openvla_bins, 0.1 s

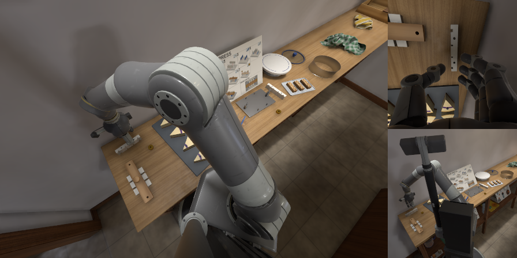R -332 36 719, -6 45 89, -61 -72 33, 31, tips 0 -28 176, 30 26 178, 0 26 178, -30 26 178. Base. Camera 755, 0 -47 -88

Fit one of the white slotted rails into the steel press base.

123 134 134 128 129 125 53 128 128 128 128 128 128 128 128 128 128 128 128 128 128 128
